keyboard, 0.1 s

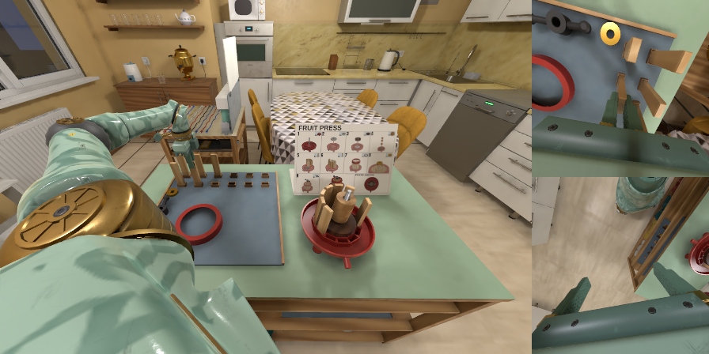R 413 186 -91, 0 100 0, -65 0 76, 110. L -307 432 599, 0 100 0, 1 0 100, 11. Base. Head 50 40. Camera 564, 0 64 77, 100 0 0

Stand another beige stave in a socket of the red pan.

L> d11 r12 s4 e1 x11
